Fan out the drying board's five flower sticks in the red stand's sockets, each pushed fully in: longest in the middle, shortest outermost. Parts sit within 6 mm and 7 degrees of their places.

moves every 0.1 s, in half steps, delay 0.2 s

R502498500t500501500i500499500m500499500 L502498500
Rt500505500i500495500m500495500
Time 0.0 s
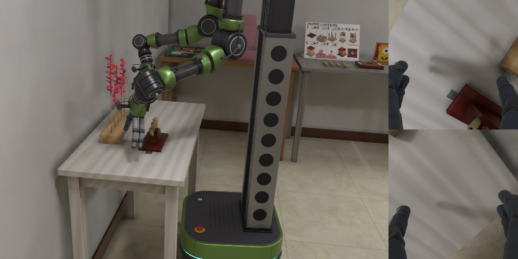C522 R443646736485599500431490572126t500425646i512573647m488573647e521562737 L449646592479598498460493591126t500575645i512426647m488426647e535564624

Rt500519504i500494501m500494501
Rt500534506i500493501m500493501
Rt500534504i500492501m500492501
Rt500534500i500492501m500492501
Rt500533495i500492500m500492500
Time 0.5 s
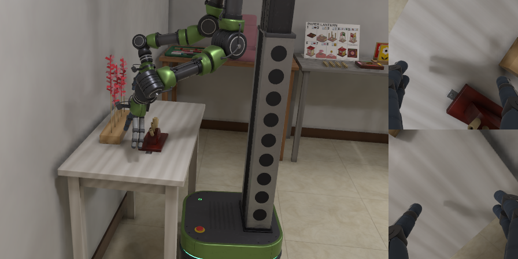C522 R443646736485599500431490572093t500455651i512565648m488565648e521562737 L450646592480598498460493591126t500575645i512426647m488426647e535564624

Rt500532492i500493500m500493500
Rt500531488i500493499m500493499
Rt500529485i500493499m500493499
Rt500526482i500493499m500493499
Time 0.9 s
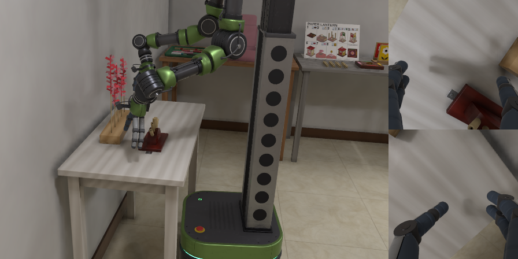C522 R443646736485599500431490572045t500493644i512556648m488556648e521562737 L450646592480598498460493591126t500575645i512426647m488426647e535564624

Rt500520482
Rt500512488
hold
hold
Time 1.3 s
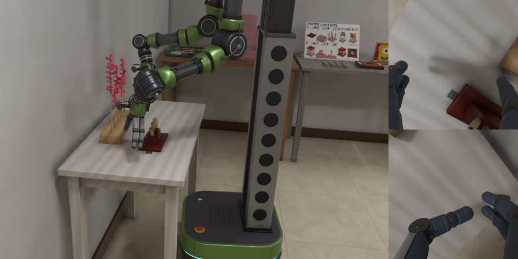C522 R443646736485599500431490572012t500520624i512549647m488549647e521562737 L450646592480598498460493591126t500575645i512426647m488426647e535564624

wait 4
R506492487495500505500 L507500483500496500500
R508484473490500511500 L513502464502490500500
R514472449483502520500 L524502435502484498500
R516462434478502525500 L533502416505478497500
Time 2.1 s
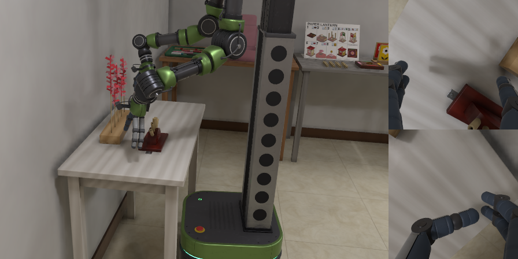C522 R443645735484599499431490572010t500522622i512549647m488549647e523563737 L450646591480598498459493591126t500575645i512426647m488426647e535564623

R518454420473502530500 L540504397505474497500
R519450414469502534500 L543504387505470497500
R519448410468502536500 L544504383505470497500
R519448410468502536500 L544504383505470495500
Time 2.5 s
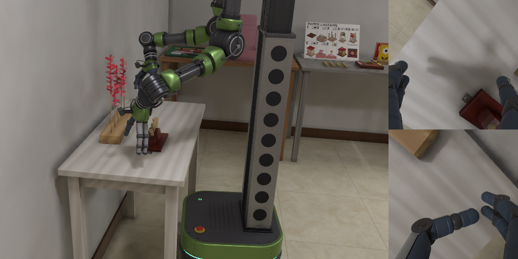C522 R445639723470594487434489574010t500522622i512549647m488549647e536564735 L455647576481598498447491585126t500575645i512426647m488426647e532564619

R520448408468502536500 L544502381503470494500
R519448410467502533500 L544502381503470494500
R519448410467502533500 L546502381503468494500
R517446410466502535500 L546502383505470495500
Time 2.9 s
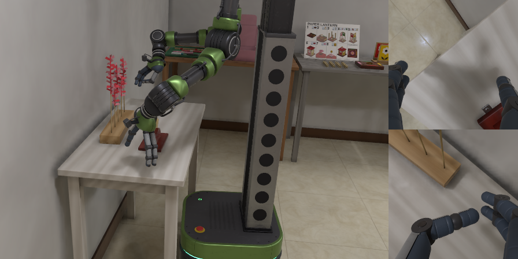C522 R448630707451582471437489577010t500522622i512549647m488549647e550563735 L462648556484599498433490573126t500575645i512426647m488426647e527562610

R517446410468502536500 L545500389505470497500
R515446409468500536500 L542500395503472496500
R514446409468500536500 L535498414503476496500
R509446410466500535500 L528498435501484496500
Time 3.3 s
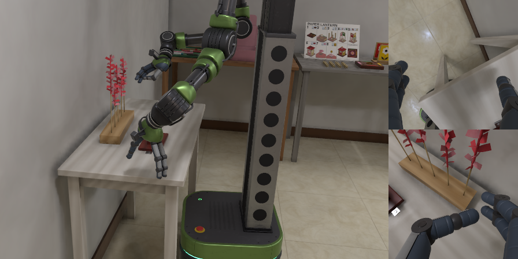C522 R450620691436564458440492579010t500522622i512549647m488549647e559562738 L470648536486599499421490560126t500575645i512426647m488426647e524559596

R505446410466502535500 L517498464500490498500
R499444409467502533500 L508498485
R498444407469502534500
R494442404468500536500
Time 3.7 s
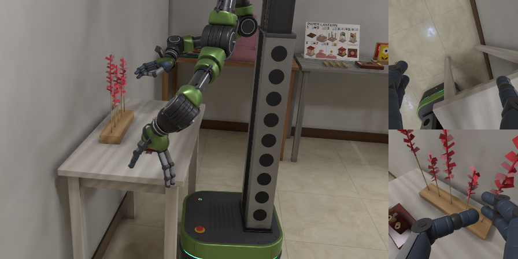C522 R451610674424541449442494581010t500522622i512549647m488549647e561561743 L474649525488599499415491552126t500575645i512426647m488426647e523556589

R494444406469500534500
R495446412471500532500
R495452426476500527500
R498464443481500519500
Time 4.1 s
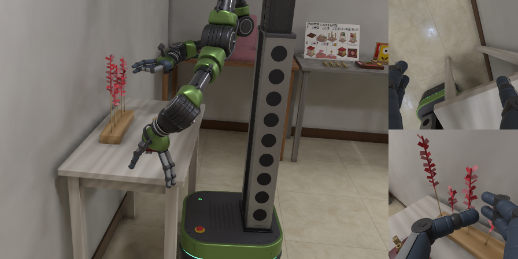C522 R450600658418515444443498582010t500522622i512549647m488549647e554562745 L474648525488599498415491552126t500575645i512426647m488426647e523556589

R499476467488500512500
hold
hold
hold
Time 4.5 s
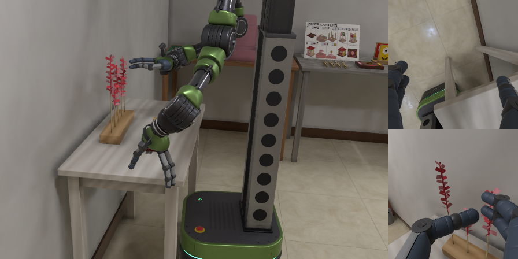C522 R449594649417500444444500583010t500522622i512549647m488549647e549563743 L474649525488599498415491552126t500575645i512426647m488426647e523556589

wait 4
L502496502
hold
hold
hold
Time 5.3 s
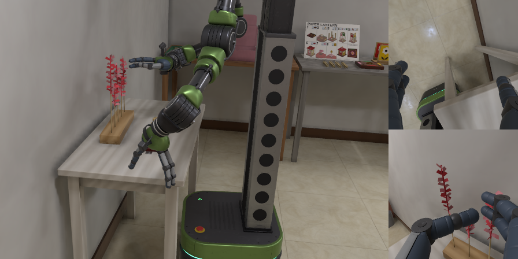C522 R449594648417500444444500583010t500522622i512549647m488549647e549563743 L474648525488599498415491552126t500575645i512426647m488426647e523556590

hold
R502506500e500506500 L502504500e500506498
R502516500e500516500 L502514500e500516498
R502530502e500532500 L502528502e500530498
R502542502e500542500 L502542502e500542498
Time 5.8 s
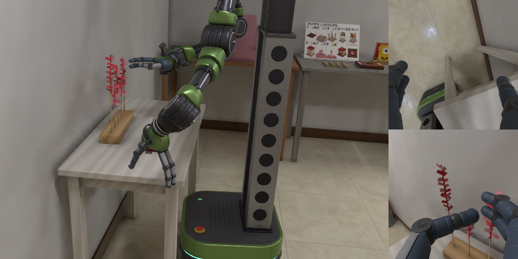C522 R449594648417500444444500583010t500522622i512549647m488549647e549564743 L474649525488599498415491552126t500575645i512426647m488426647e523557589

R502554502e498550500 L502554502e499548496
R502562502e496554497 L502562502e497548491
R502560502e496552497 L502560500e497550493
R502554502e498552500 L502554500e499550496
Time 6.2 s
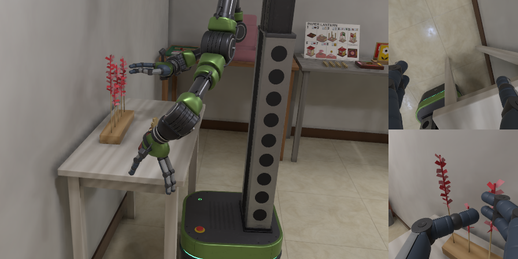C522 R449602648417500444444500583010t500522622i512549647m488549647e549572743 L474657525488599498415491552126t500575645i512426647m488426647e523565589

R502548502e500552500 L502548500e500552500
R502548500e500552500 L502548502e500552502
R502550502e500552500 L502550502e500552500
R502552500e500552500 L502550502e500552498
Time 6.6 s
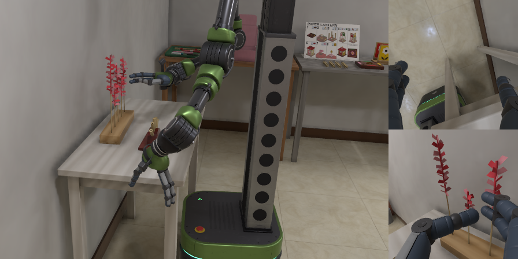C522 R449612648417500444444500583010t500522622i512549647m488549647e549581743 L474666525488599498415491552126t500575645i512426647m488426647e523573588

R502550502e500552500 L502548502e500552500
R502550502e500552500 L502548502e500552500
R502548502e502552500 L502548502e500552500
R502552502e500552500 L502550502e500552498
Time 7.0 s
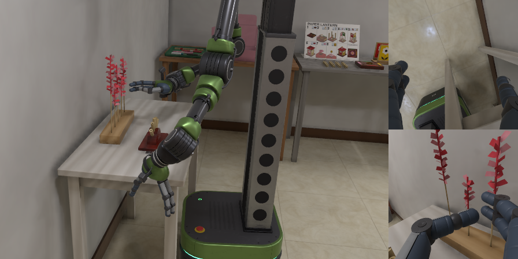C522 R449621648417500444444500583010t500522622i512549647m488549647e549590743 L474675525488599498415491552126t500575645i512426647m488426647e523582589

R502550500e500552500 L502548500e500552500
R502550500e500552500 L502550500e500552498
R502550500e500552500 L502550500e500552498
R502548502e502552500 L502548502e500552500
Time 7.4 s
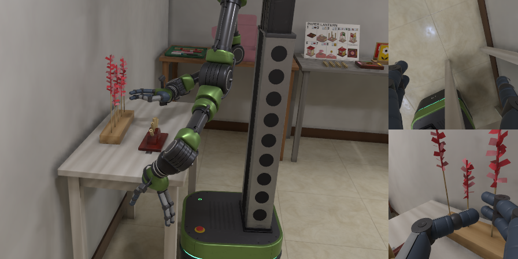C522 R449630648417500444444500583010t500522622i512549647m488549647e548598743 L474684525488599498415491552126t500575645i512426647m488426647e523591589

R502542502e504552503 L500540502e501554504
R502530502e506544503 L500530502e503548509
R502516502 Le501532504
hold
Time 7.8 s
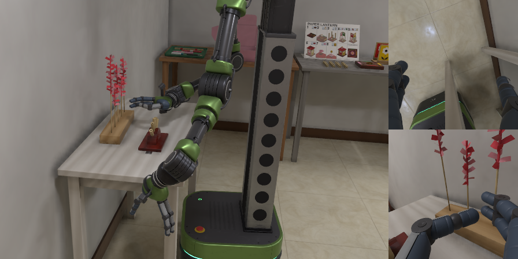C522 R449638648417500444444500583010t500522622i512549647m488549647e549607743 L474692525488599498415491552126t500575645i512426647m488426647e523600589

hold
hold
R487506492502500500500
R468512483
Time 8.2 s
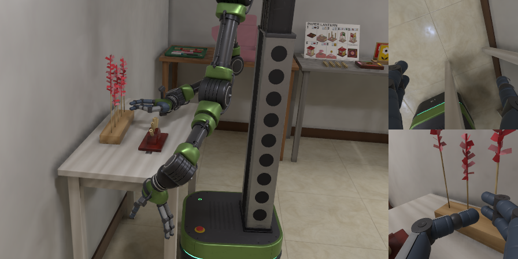C522 R449639648417500444444500583010t500522622i512549647m488549647e549609743 L474694525488599498415491552126t500575645i512426647m488426647e523602590

R446518472504500503500
R430520465506500503500
R431516461
R439510461
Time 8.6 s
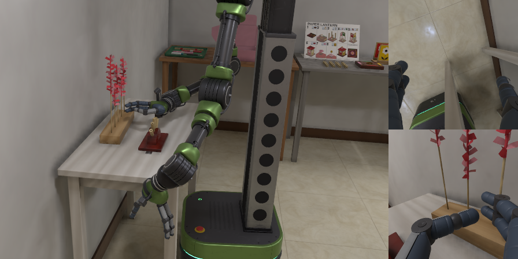C522 R441642644417500444444498583010t500522622i512549647m488549647e542609738 L474694525488599498415491552126t500575645i512426647m488426647e523602590

R451504464
R460500468
R468500473
R473498478
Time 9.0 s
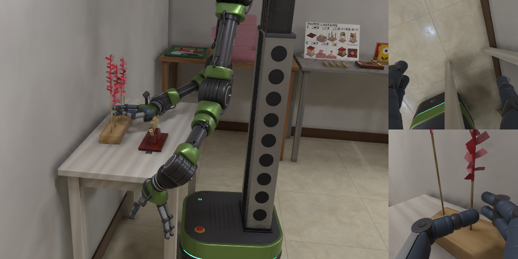C522 R431643638417500444444497583010t500522622i512549647m488549647e532609731 L474694525488599498415491552126t500575645i512426647m488426647e524602590

R482498485
hold
hold
hold
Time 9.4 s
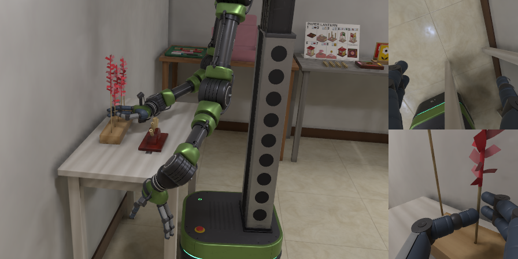C522 R427643634417500444444497583010t500522622i512549647m488549647e528609727 L474694525488599498415491552126t500575645i512426647m488426647e524602590

hold
hold
hold
R502500502
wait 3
Ri500484500m500484500
Ri500487501m500487501
Ri500483499m500483499
Ri500484498m500484498
